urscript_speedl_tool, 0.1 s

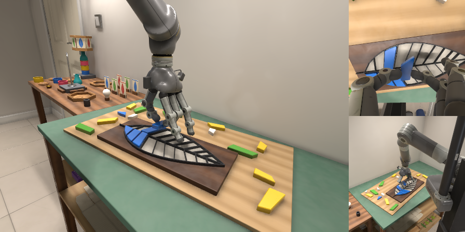R -25 252 527, 3 100 -2, 74 -3 -67, 20, tips 0 -24 159, 30 95 176, 0 19 161, -30 103 173. Base. Camera 339, 2 39 92, 100 -6 0

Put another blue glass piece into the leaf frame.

speedl(in_tool([0.000, -0.224, 0.040, 0.00, 0.00, 0.00]), a=5)
rq_move(246)
set_thumb([0.000, 0.000, 0.000])
set_index([0.000, 0.000, 0.000])
set_middle([0.000, 0.000, 0.000])
set_ring([0.000, 0.000, 0.000])
set_base([0.000, 0.000, 0.00])
